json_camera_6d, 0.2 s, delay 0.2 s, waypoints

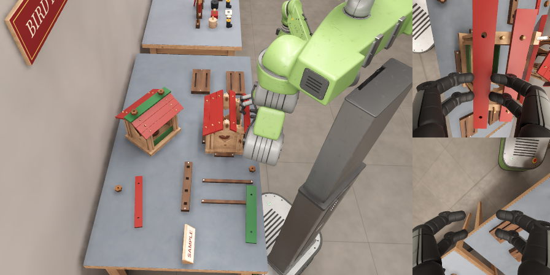R 381 -415 1687, -1 63 78, -66 58 -48, 48, tips 18 -32 131, 18 32 131, -18 32 131, -18 -32 130. L 179 -107 1473, -51 53 68, -86 -34 -38, 25, tips 18 22 130, 18 -19 130, -18 -19 130, -18 21 130. Base. Camera 1254, 1 -62 -78
{"right": {"position": [0.381, -0.415, 1.687], "rotation": [0.751, 0.521, -0.405, -0.660, 0.581, -0.476], "gripper": 0.048, "thumb": [0.018, -0.032, 0.131], "index": [0.018, 0.032, 0.131], "middle": [-0.018, 0.032, 0.131], "ring": [-0.018, -0.032, 0.130]}, "left": {"position": [0.179, -0.107, 1.473], "rotation": [-0.032, 0.779, -0.626, -0.859, -0.342, -0.381], "gripper": 0.025, "thumb": [0.018, 0.022, 0.130], "index": [0.018, -0.019, 0.130], "middle": [-0.018, -0.019, 0.130], "ring": [-0.018, 0.021, 0.130]}, "base": [0.000, 0.000, 0.000]}

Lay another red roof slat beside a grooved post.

{"right": {"position": [0.380, -0.415, 1.688], "rotation": [0.752, 0.520, -0.406, -0.659, 0.584, -0.473], "gripper": 0.048, "thumb": [0.018, -0.032, 0.131], "index": [0.018, 0.032, 0.131], "middle": [-0.018, 0.032, 0.131], "ring": [-0.018, -0.032, 0.130]}, "left": {"position": [0.177, -0.104, 1.476], "rotation": [-0.025, 0.780, -0.625, -0.859, -0.337, -0.386], "gripper": 0.011, "thumb": [0.018, 0.017, 0.127], "index": [0.018, -0.011, 0.126], "middle": [-0.018, -0.010, 0.126], "ring": [-0.018, 0.011, 0.125]}, "base": [0.000, 0.000, 0.000]}
